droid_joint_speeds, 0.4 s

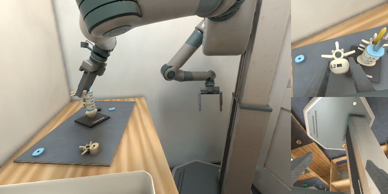R joints 44 -13 147 130 -44 -99 -56, 45 -220 767, -10 52 -85, -99 0 12, 128. L joints 67 62 -84 119 -139 72 75, 630 366 1007, 54 10 -83, 18 -98 0, 44. Torso joints 844. Base. Camera 111 863 1192, 36 -88 -31, -93 -37 -2

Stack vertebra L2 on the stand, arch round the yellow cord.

[0.00, 0.00, 0.00, 0.00, 0.00, 0.00, 0.00, 0.00, 0.40, -0.12, 0.08, -0.08, 0.52, 0.03, -0.57, 0.73, 0.001, 0.000, 0.000, 0.000]
